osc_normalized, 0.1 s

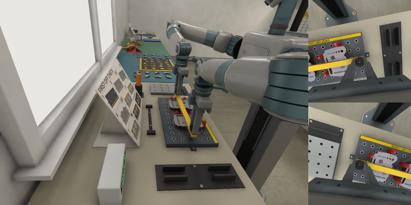R 408 -170 59, 0 0 -100, -13 99 0, 30. L 409 190 62, 0 0 -100, 4 100 0, 30. Base. Camera 641 722 485, -9 -87 -49, -100 7 6

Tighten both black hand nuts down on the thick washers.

[0.000, 0.000, 0.000, -0.001, 0.000, -0.315, 1.00, 0.000, 0.000, 0.000, 0.000, 0.000, -0.327, 1.00, 0.000, 0.000, 0.000]
